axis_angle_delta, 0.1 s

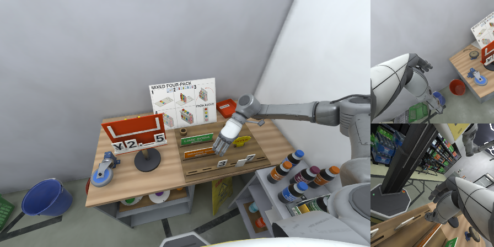R 462 -265 1004, -10 24 -97, -59 77 25, 37, tips 14 24 135, 25 78 136, 6 78 135, -11 78 131. L 419 530 1414, 0 0 -100, -100 0 0, 104, tips 9 10 133, 25 -112 135, 7 -113 135, -11 -113 131. Base. Head -12 48. Camera 132 -15 1608, 65 -14 -75, -21 -98 0

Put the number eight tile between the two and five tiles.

right position: -1.0 -5.0 -1.7; rotation: -0.15 -0.05 0.99 21.6; gripper: 3.8; thumb: 0.0 0.0 0.0
left position: -0.1 0.0 0.0; rotation: -0.98 0.17 -0.06 0.1
base: 0.0 0.0 0.0
